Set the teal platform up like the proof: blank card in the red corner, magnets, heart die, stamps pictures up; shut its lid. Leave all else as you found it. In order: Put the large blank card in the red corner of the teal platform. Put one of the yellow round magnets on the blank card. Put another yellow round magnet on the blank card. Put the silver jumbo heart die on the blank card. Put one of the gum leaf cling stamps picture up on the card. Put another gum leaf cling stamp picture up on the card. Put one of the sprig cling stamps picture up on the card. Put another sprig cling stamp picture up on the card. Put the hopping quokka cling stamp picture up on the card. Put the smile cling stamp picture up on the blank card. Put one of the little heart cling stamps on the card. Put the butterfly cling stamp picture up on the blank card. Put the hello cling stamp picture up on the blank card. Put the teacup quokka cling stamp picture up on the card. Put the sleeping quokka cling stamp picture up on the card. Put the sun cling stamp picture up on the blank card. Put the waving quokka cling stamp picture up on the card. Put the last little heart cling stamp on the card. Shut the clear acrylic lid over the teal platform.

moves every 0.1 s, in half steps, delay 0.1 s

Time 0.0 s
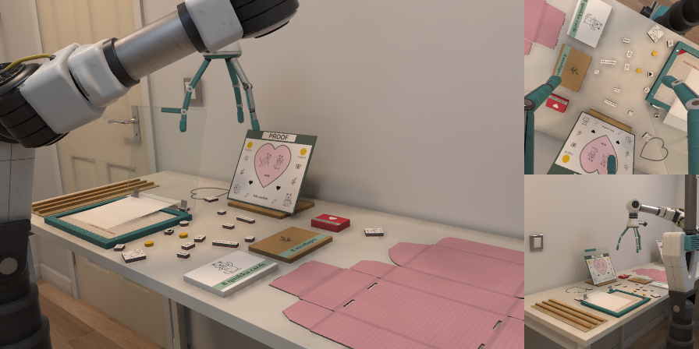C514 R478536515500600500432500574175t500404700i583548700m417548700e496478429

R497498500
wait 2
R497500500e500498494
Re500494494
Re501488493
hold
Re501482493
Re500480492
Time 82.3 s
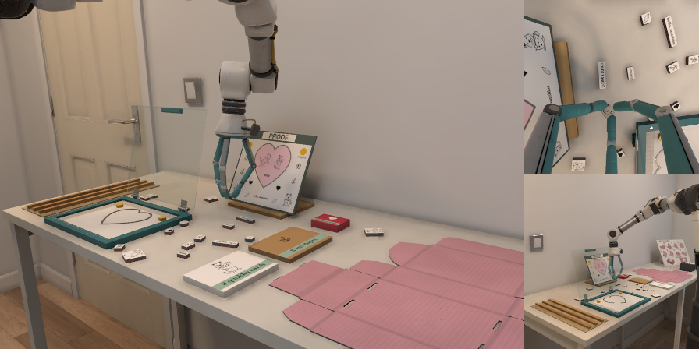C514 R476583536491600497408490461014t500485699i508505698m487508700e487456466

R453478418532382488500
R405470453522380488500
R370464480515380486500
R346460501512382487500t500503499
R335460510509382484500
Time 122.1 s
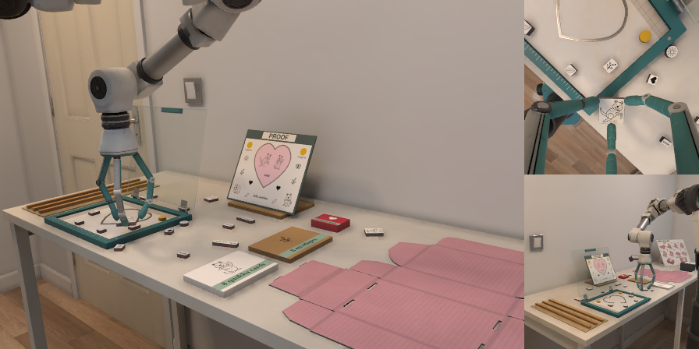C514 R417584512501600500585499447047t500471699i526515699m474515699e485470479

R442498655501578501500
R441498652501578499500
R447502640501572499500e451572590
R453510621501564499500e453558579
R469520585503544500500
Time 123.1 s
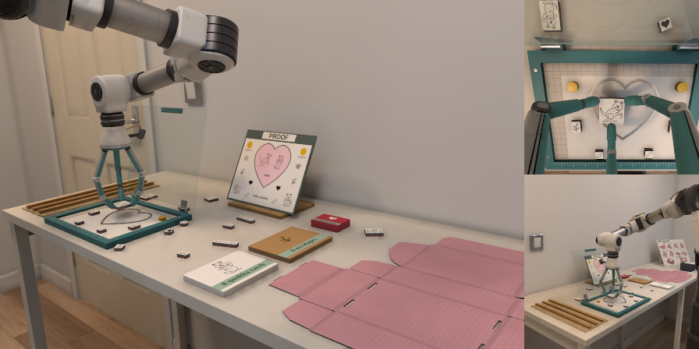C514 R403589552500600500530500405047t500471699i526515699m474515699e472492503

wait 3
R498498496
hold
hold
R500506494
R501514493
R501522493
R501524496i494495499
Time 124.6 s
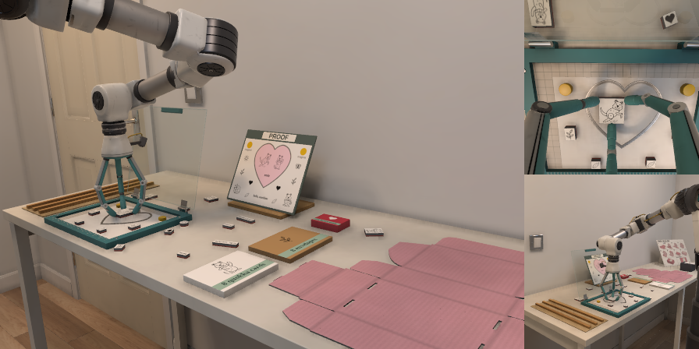C514 R404594551500600500530500405047t500471699i526515700m474515699e472494502

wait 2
Rt500503499i496497499m503498499
Rt500501500i499500500m499500500
Rt500499500i501501500
Rt500498500i502501500m499501500
Rt500498500i502501500m498501500
Rt500498500i502501500
Rt500497500
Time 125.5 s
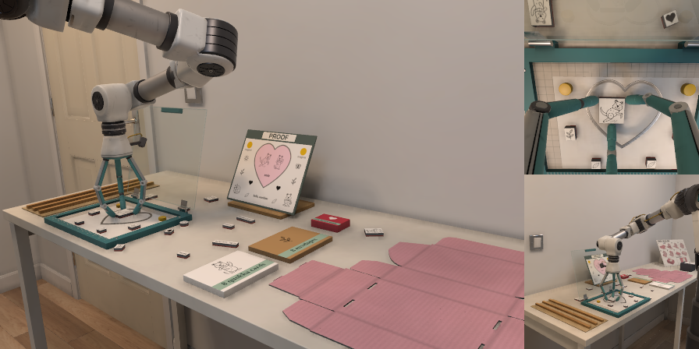C514 R404594551500600500530500405052t500469699i528517700m472516699e472494502

hold
R499490499
R500476497
R508458485500496500500
R522440463500488500500
R545440433500480500500
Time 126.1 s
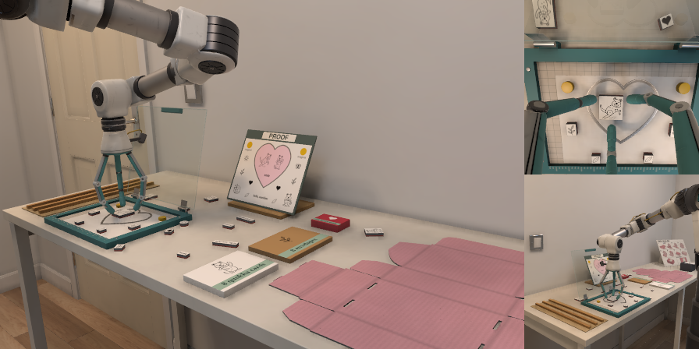C514 R405589550500600500532500405055t500466699i529517700m471517699e474491500

R567454402500470500500
R584474379499466501500
R591488369499462501500
R592494365497462500500
R592498365499460499500
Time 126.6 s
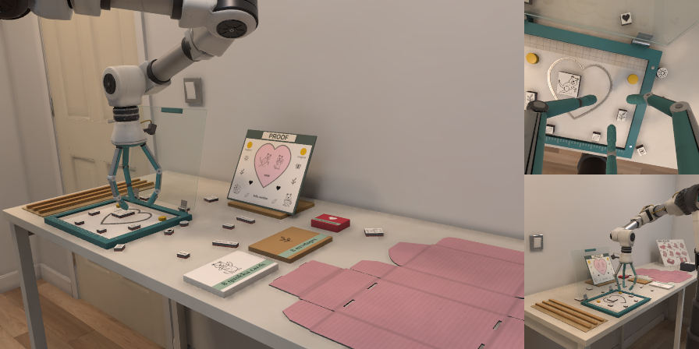C514 R421584527500600500553500415055t500466699i529517700m471517699e485471480

R591498366499460499500
R592498365500460500500e502368399
R591496366499460501500e492372404
R592496365499460501500
R588500372500462500500
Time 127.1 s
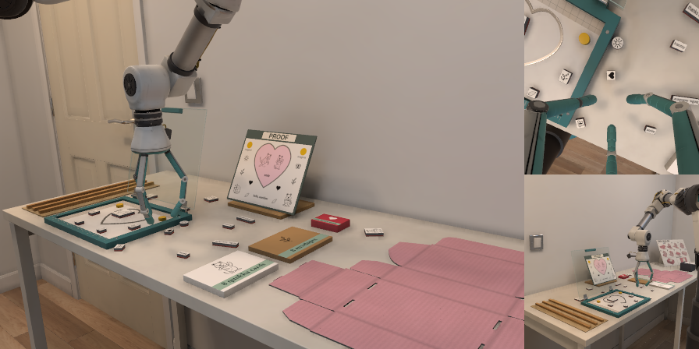C514 R440584500500600500575500434055t500466699i529517700m471517699e485445460

R580508384500466500500
R562520410500474500500
R538530443499484499500
R517530472
R504520490
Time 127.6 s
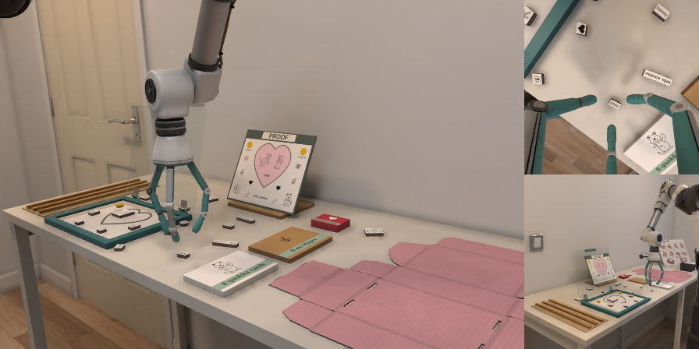C514 R453588482500600500586500448055t500466699i529517700m471517699e483435455

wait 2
R496498499500500500500
R496498499
hold
R496500499t500502500i497498499m502499500
R496504499t500508500i492495499m506496500
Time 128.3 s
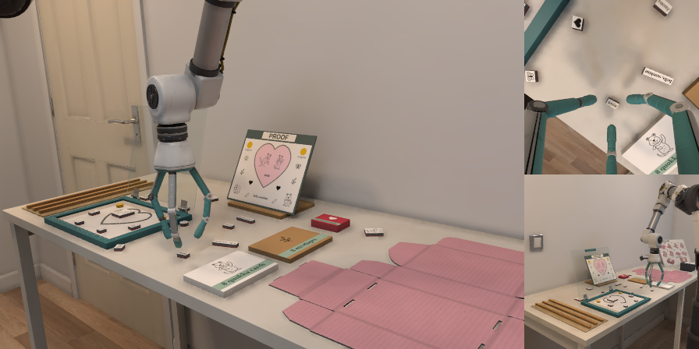C514 R453589482500600500586500448055t500466699i529517700m471517699e483436456

R496510499t500512500i490494500m510494500
R496518499t500511500i491495500m509495500
R496524499t500504499i495497499m505497499
R496528499t500501500i499500500m500500501
R494530500t500501500i499500500m501500500
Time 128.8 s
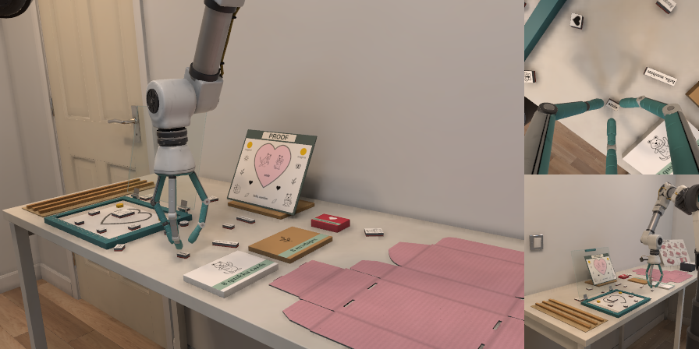C514 R453592482500600500586500448029t500479699i518510699m482510699e484440457

R494526500t500506499i494497499m506497499
R496520499t500499500i500500501m501500500
R497510497t500503499i496497499m505497499
R497504497t500498501i503501501m498501501
hold
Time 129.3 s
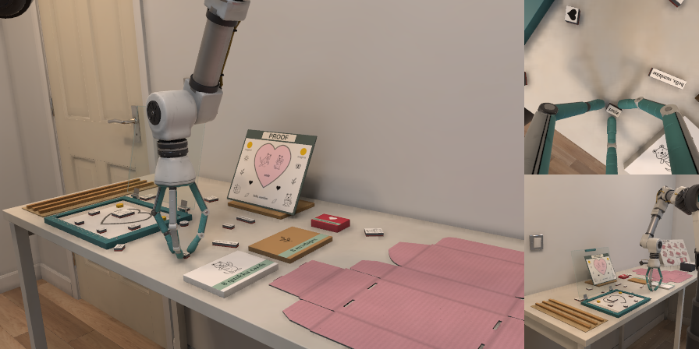C514 R452597482500600500586500448024t500481699i515509699m484509699e485444459

hold
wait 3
R494498500
hold
hold
hold
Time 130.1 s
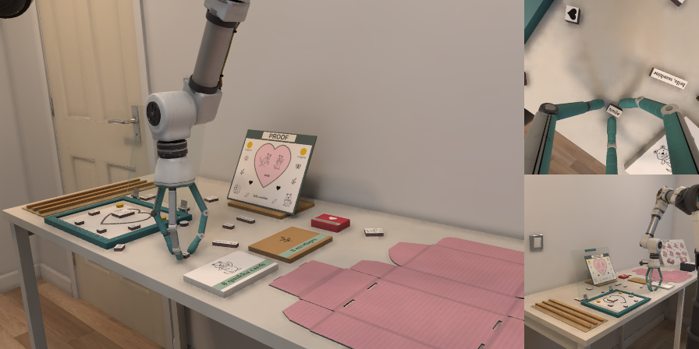C514 R452597482500600500586500448027t500480699i517510699m483510699e485444459

hold
R497500497t500505500i496498500m504498500
R499502499
Rt500505500i496498500m504497500
Rt500505500i496498500m504497500
Rt500505500i496498500m504498500
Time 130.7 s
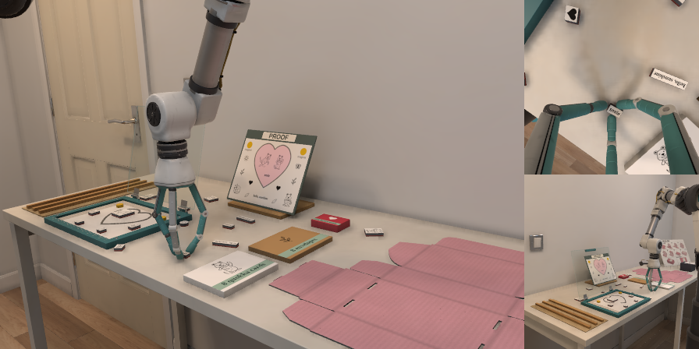C514 R452597483500600500586500448017t500486699i514508699m487507699e485444459

Rt500505500i496498500m504498500
Rt500502499i496498499m504498499
R496498499t500504498i492496497m508496497
R496488499
R494472500
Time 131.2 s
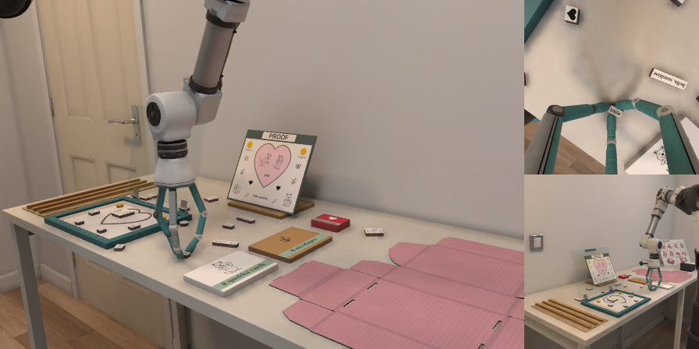C514 R452597483500600500586500448011t500490699i512507699m489506700e485444459

R485446511500502500500
R469428526500504500500
R441432557500506500500
R417450584500508500500
R399472603500510500500
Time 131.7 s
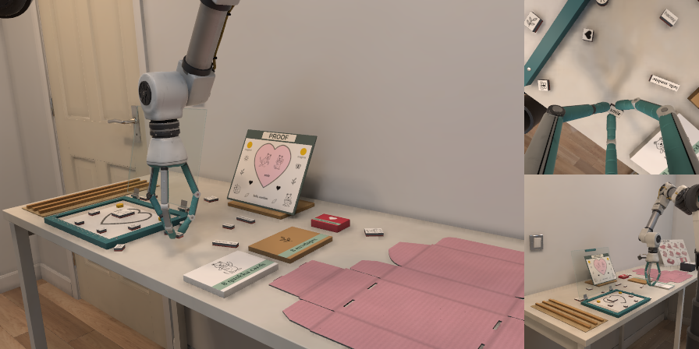C514 R445585490500600500584500446011t500490699i512506699m489506699e484440457

R393488613500510500500
R391494615500512500500
R391498615500512500500
R391498615501512499500
R390498613501510499500
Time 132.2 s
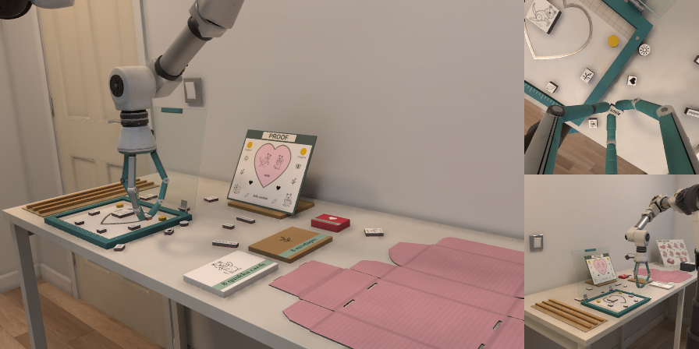C514 R424584513500600499579500439011t500490699i512506699m489506699e486464473

R389498615503510500500i492498497m508498497
R391498612501510501500e455610607
R402506603501510501500e449592602
R417514587501510499500
R442524558
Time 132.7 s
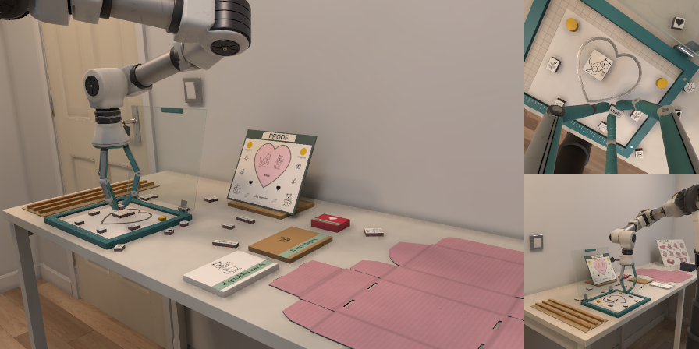C514 R405585534500600499575500434011t500490699i512507699m489506699e480483492

R468528530501504499500
R486522509
hold
hold
hold
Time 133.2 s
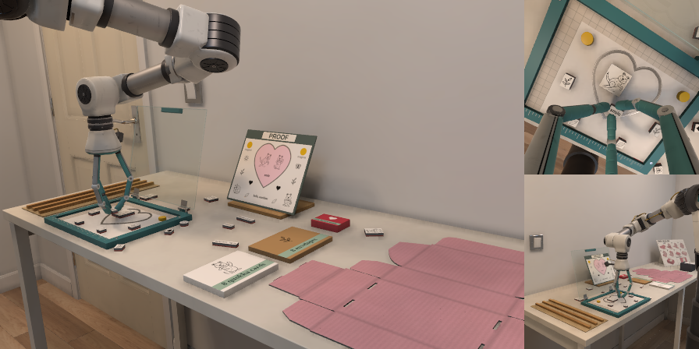C514 R399589540500600500574500432011t500490699i512507699m489506699e474492501

hold
hold
Rt500502500
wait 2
Rt500502499
hold
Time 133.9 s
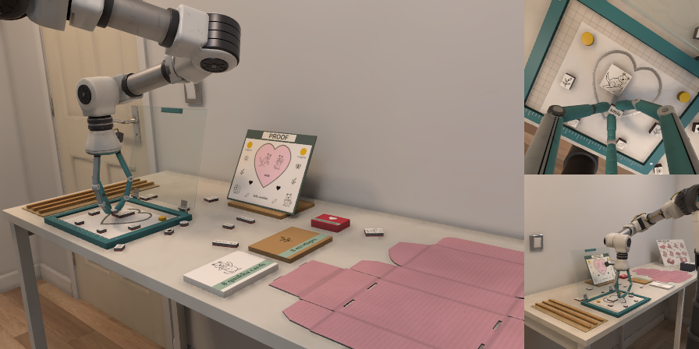C514 R399589540500600500574500432011t500490699i512507699m489506699e474492500

hold
R499506499500498500500
R499514499500496500500
R497522497
R497524497500496500500
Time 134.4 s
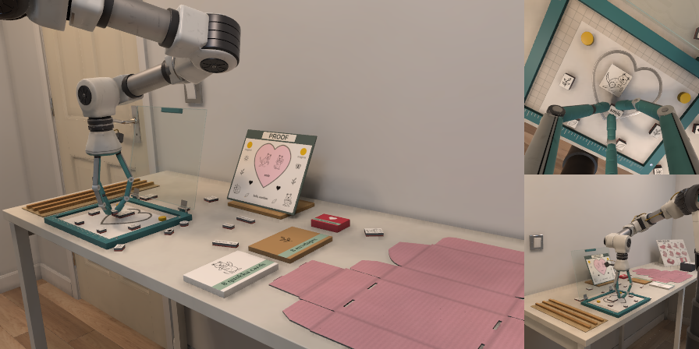C514 R399591540500600500575500433011t500490699i512507699m489506699e474492500

R497520497
R497514497
hold
hold
hold
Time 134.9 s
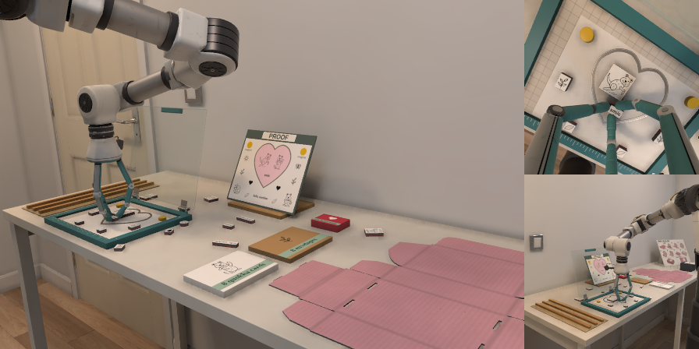C514 R399594540500600500576500434011t500490699i512507699m489506699e473494501

hold
Rt500501500i496499499m504499499
Rt500499500i500500501m500500501
Ri501500500m499500500
Rt500498500i501501500m499501500
Rt500498500i502501499m498501499
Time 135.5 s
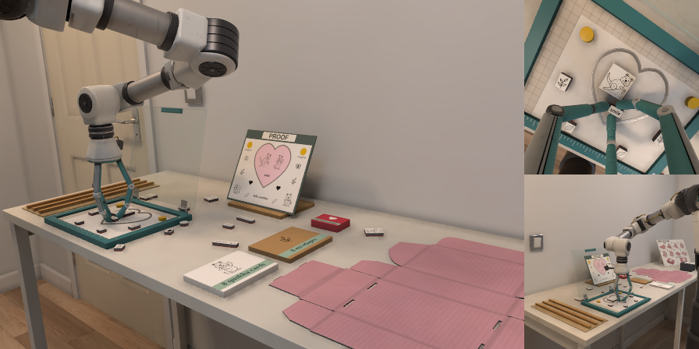C514 R399595540500600500575500434015t500489699i513507700m487507700e473494501

Rt500497500i502502500m498502500
Rt500497500i502502500
Rt500496500i501501500m499501500
hold
hold
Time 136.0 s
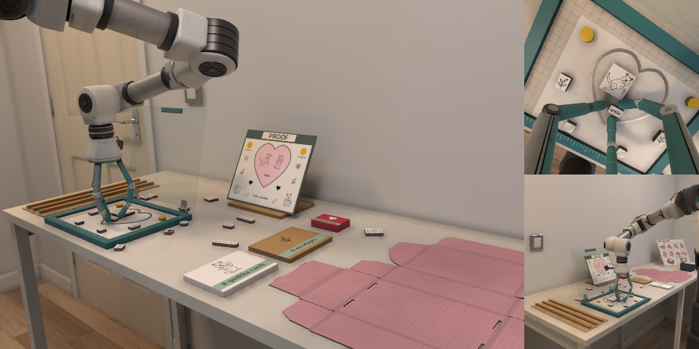C514 R399595540500600500575500434022t500483699i515509699m485508699e473494501

R499490499t500499500
R499476499
R499462499
R498454496
R498460496
hold
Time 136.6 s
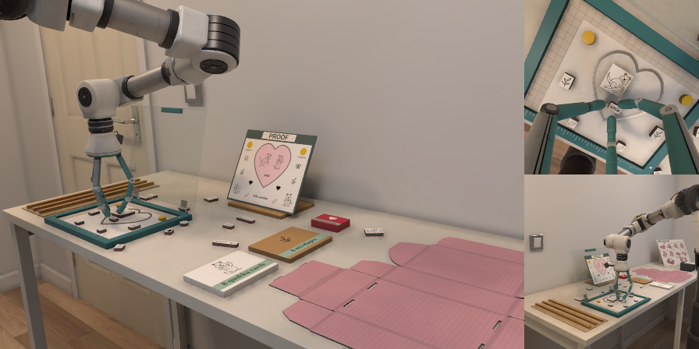C514 R399589540500600500575500434022t500482699i515509699m485509699e474491500

R499486499
hold
hold
hold
Rt500497500i503501500m498501500
Rt500495501
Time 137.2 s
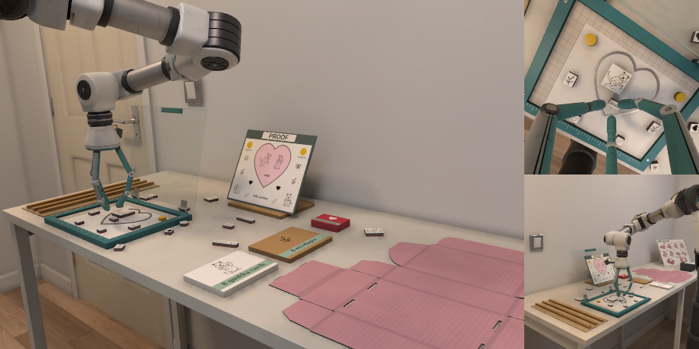C514 R399587540500600500575500434023t500482699i515509699m485509699e474491500

Rt500495501i503501500m498502500
Rt500495501i503502500m497502500
Rt500495501i503502500
Rt500495501m497501500
Rt500495501m497501500
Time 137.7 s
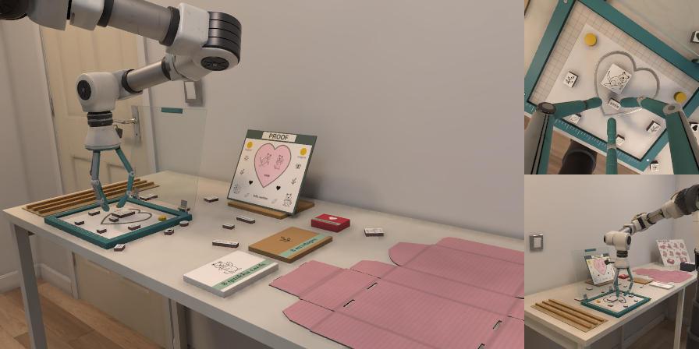C514 R399587540500600500575500434035t500474701i521512699m481511699e474491500

Rt500495501m498501500
Rt500494501
Rt500494501
Rt500494501
Rt500494501
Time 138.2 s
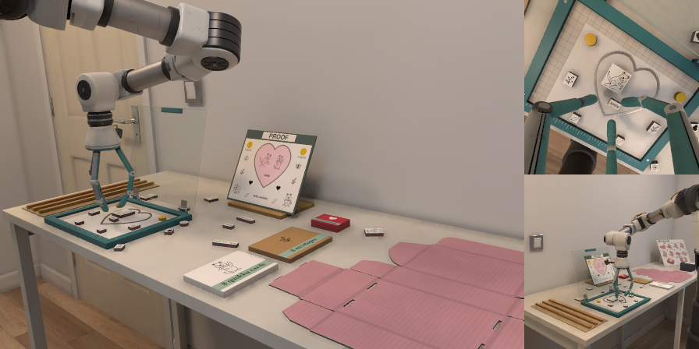C514 R399587540500600500575500434044t500465702i521512699m479512700e474491500

Rt500494500
Rt500495500
R500494497500502500500t500483498
R505488494501506501500t500483498
R519486485500518503500t500483498
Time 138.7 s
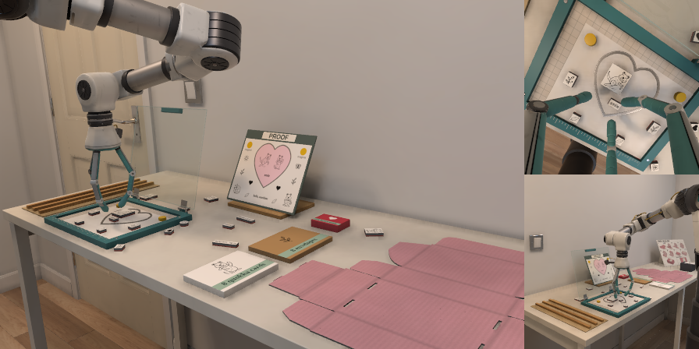C514 R399587540500600500575500434055t500448702i521512699m479512700e475490500

R540488474500534506500t500488498
R563492460499552507500
R585496447500570508500
R602498438499582510500
R610498435498590511500
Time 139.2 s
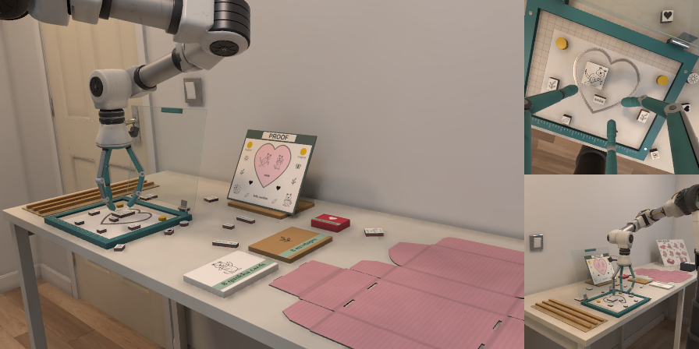C514 R410585534496600501551503414065t500433699i521512699m479512700e483478485

R611498433495592512500
R611498433495592512500
R603498437493584510500
R591496444495574509500
R570500458495558509500
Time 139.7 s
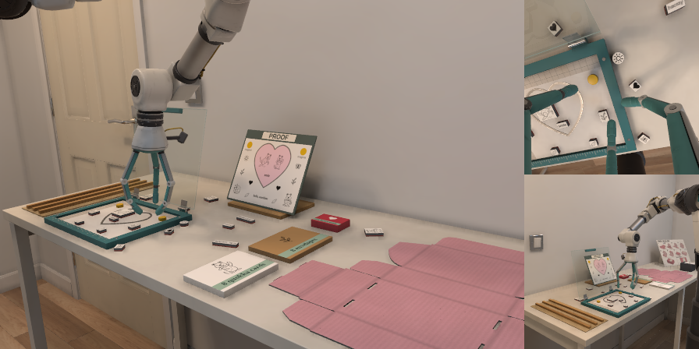C514 R432585521489599502490501401065t500432699i521512699m479512700e486454467

R547504472496540504500e498466469
R526508483497522503500
R510506492499510501500
R503502494
hold
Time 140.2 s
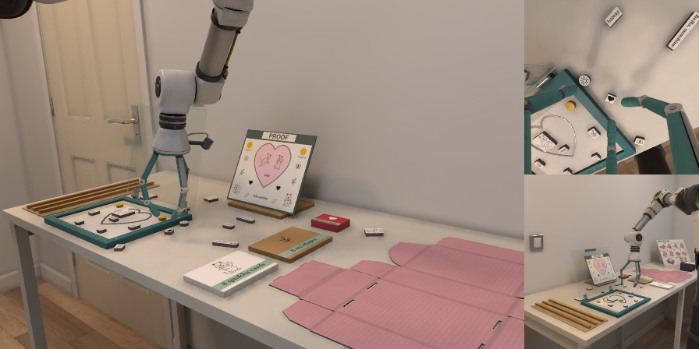C514 R440586516486599503467498406065t500432699i521512699m479512700e486450463

hold
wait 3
R494498500
hold
hold
R496498499
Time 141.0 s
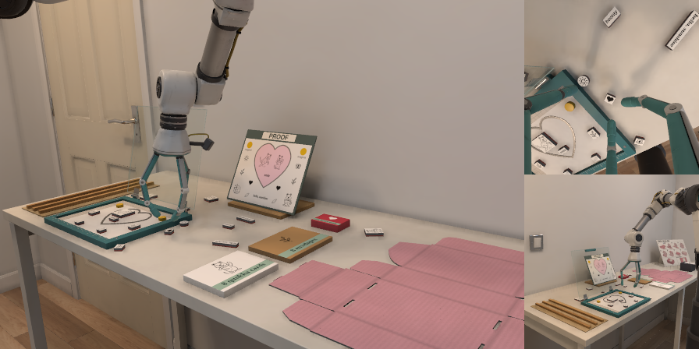C514 R440587516486599503467498406065t500432699i521512699m479512700e486450463

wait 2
R494508495
R490520491
R485534487
R484542485
R485540487500500497500
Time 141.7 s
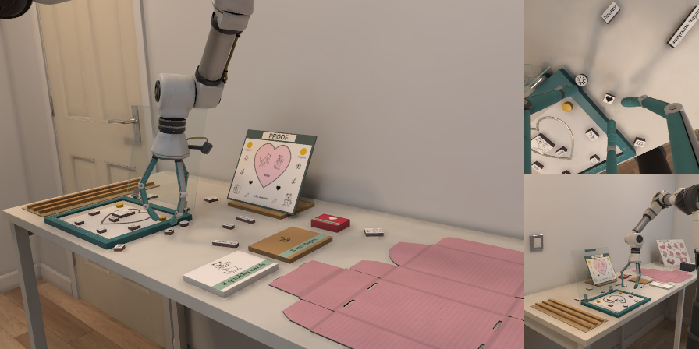C514 R439590515486599503467498406065t500432699i521512699m479512700e486453466

R491532492
R506520505
R525508517
R540504525500500500500
R547502529t500499501
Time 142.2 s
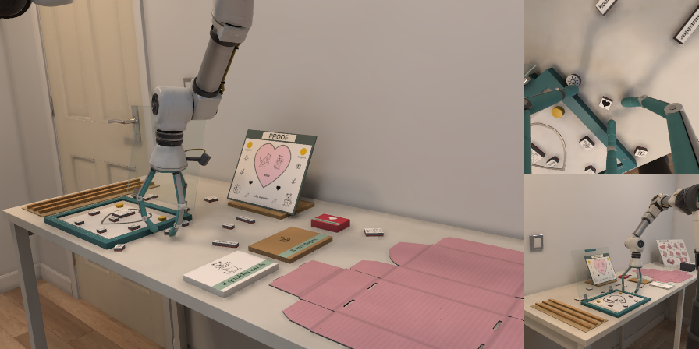C514 R440595515487599504467499406065t500433699i521512699m479512700e487456467

R545498525
R538490521
R523478513t500501501
R510464507t500502500
R501456501t500501499
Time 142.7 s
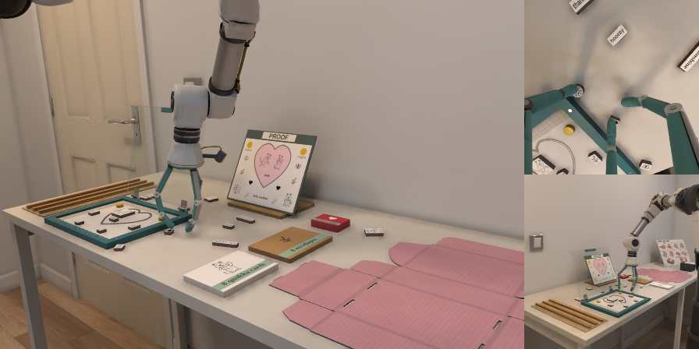C514 R448594520487599503467499406065t500433700i521512699m479512700e486454466

R497458497
R496470499
R496482499
hold
hold
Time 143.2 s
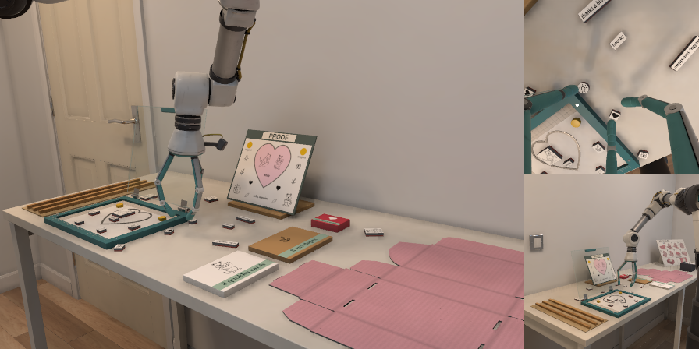C514 R448588520487599503467498406064t500433699i521512699m479512700e486450464

hold
R487494496500498497500t500503500i498499500m503499500
R477492493498494493500t500509500
R456494490496488483500t500513500i498499500m502499500
R443500489496484478500t500513500
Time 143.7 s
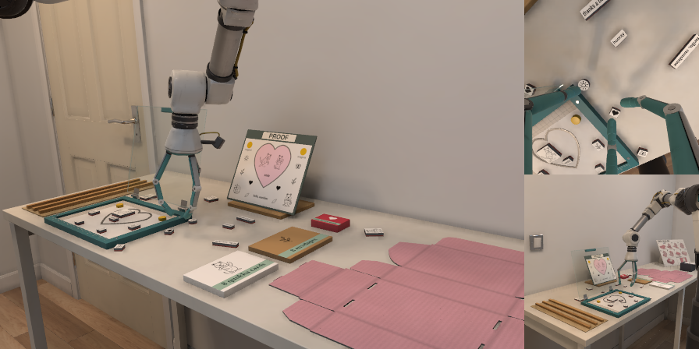C514 R446587519490599502469499405055t500442699i519511699m481511699e486451465

R446508492497486479500t500512500
R463512496498490485500t500512500
R483510498500496492500t500512500
R491506498t500512500
Rt500512500
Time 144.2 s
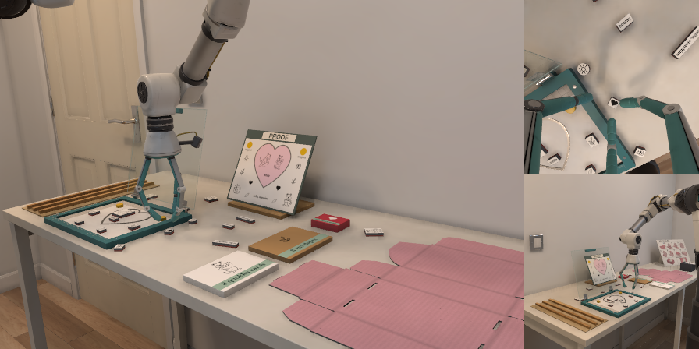C514 R440589519500600500476500403041t500463699i519511699m481511699e486458470

Rt500512500
Rt500511500
Rt500507498i488493496m511493496
Rt500501500i500500501m500499500
Rt500503500i498499500m502498500
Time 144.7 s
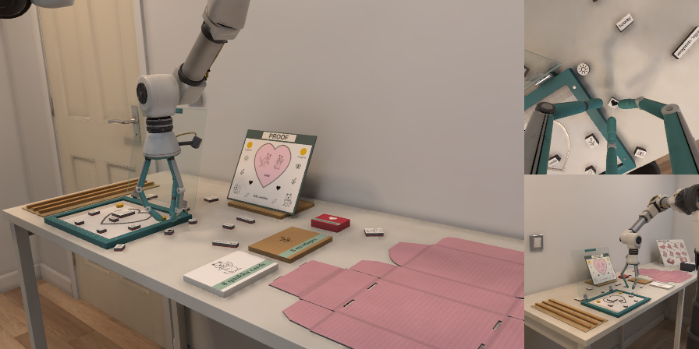C514 R439589519500600500476500403022t500477698i513507698m487507697e486458470

R498498496t500501501i506503502m494504502
hold
hold
Ri501501500
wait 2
R499506499
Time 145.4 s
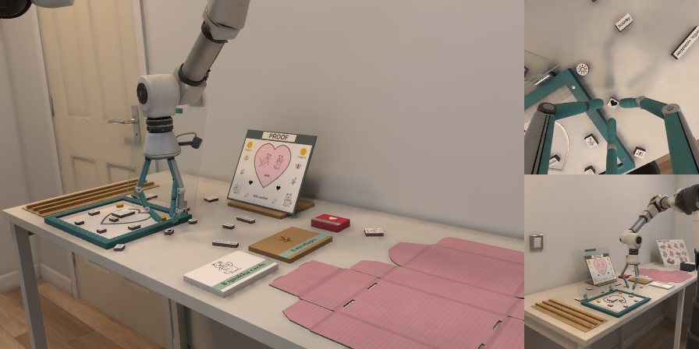C514 R440589518500600500476500403030t500479699i518511699m481511699e486458470

R499514499
R497526497
R496532499
R497534497499498499500
R499528499
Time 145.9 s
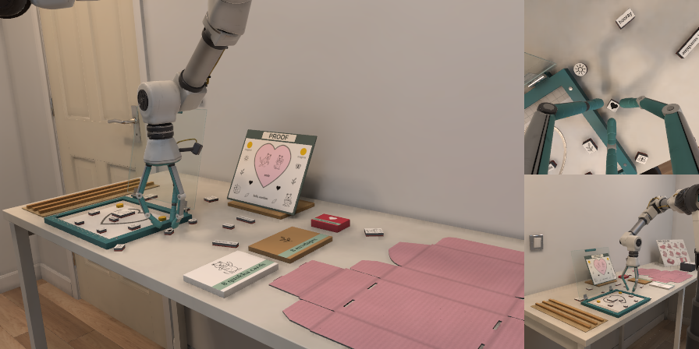C514 R440594518500600500476500403030t500479699i518511699m481511699e486461472

R497518497
R499506499500500500500
hold
hold
R497498497
hold
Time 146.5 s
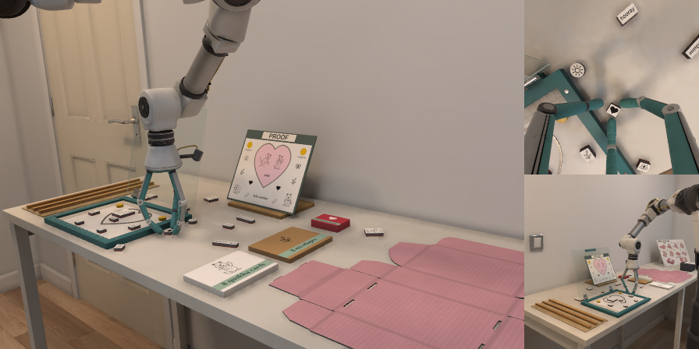C514 R440597518500600500476500403030t500479699i518511699m481511699e486463473

Rt500504500i496498500m504498500
R497500497
Rt500504500i496498500m504497500
Rt500504500i496497500m504497500
Rt500504500i496497500m504497500
Rt500504500i501500500m500501500
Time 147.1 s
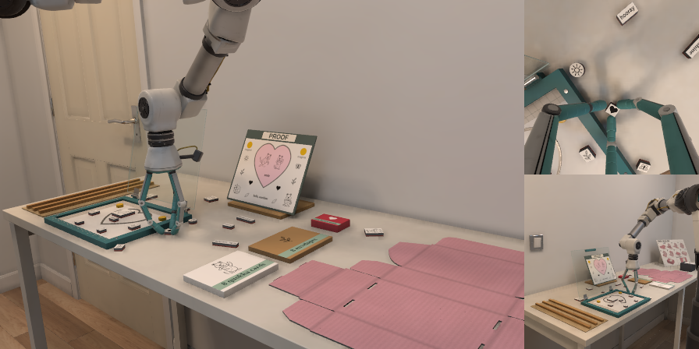C514 R439597518500600499476499403019t500485699i514508700m486508700e486463473

Rt500504501i500501500m500501500
Rt500501500i497499499m503499499
Rt500503498i491496497m508495497
Rt500504498i491495497m509495497
R499492499
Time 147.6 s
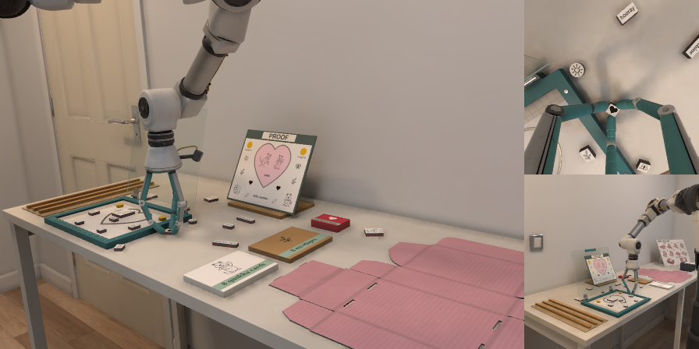C514 R440597518500600500476500403015t500488699i513507699m487507699e486463473

R499478499i493496498m508497498
R486456501500490500500
R466436505500474500500
R437434510500450500500
R407448516500422500500
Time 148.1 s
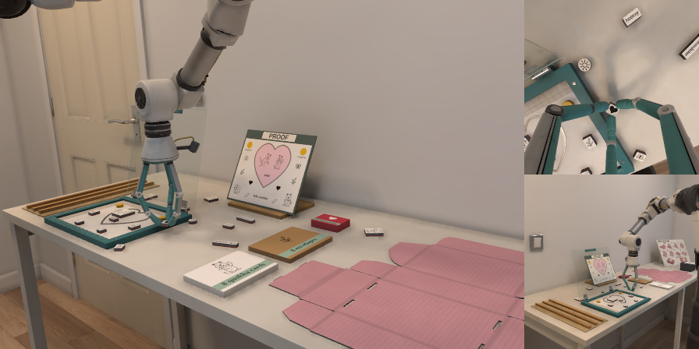C514 R436589519500600500488500401015t500488699i513507699m487507699e486461472

R384470522500402500500
R372486525500390500500
R375496525500394500500
R384502522500402500500
R409510518500422500500e471572562
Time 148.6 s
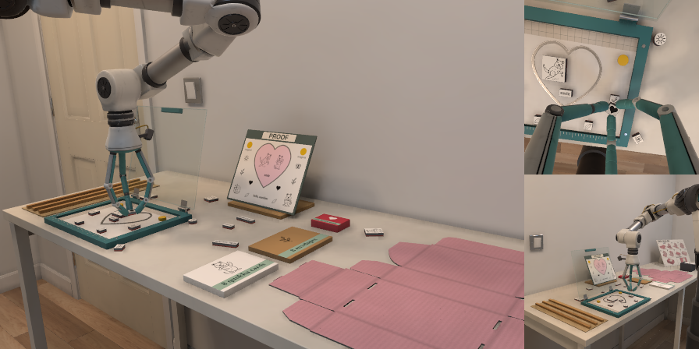C514 R412585524500600499556500417015t500488699i513507699m487507699e483478485

R438520509500448500500
R468522503500472500500
R487516499
hold
hold
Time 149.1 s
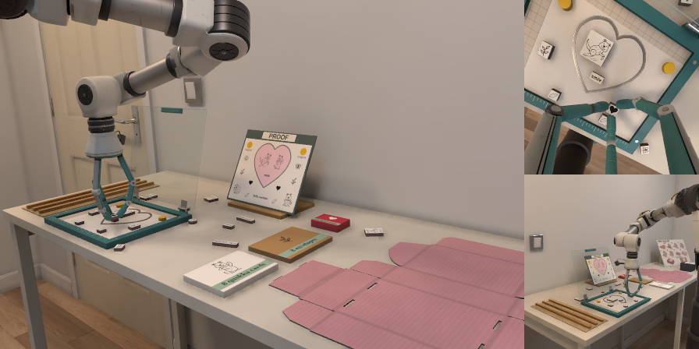C514 R404589526500600499574499433015t500488699i513507699m487507699e479486491

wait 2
R498506496503496500500
R498516496503492500500
R498524496503492500500
R499524499
R499520499
